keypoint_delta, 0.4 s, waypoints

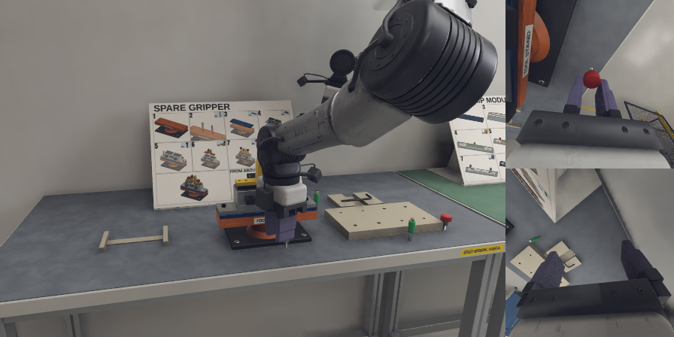R 219 183 1135, -22 97 5, 20 0 98, 94. L 54 325 674, 0 100 0, 52 0 -85, 23. Base. Camera 392, 0 28 96, 100 0 0

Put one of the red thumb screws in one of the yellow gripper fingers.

R500500500 L466422505493500525507500478 B500500500
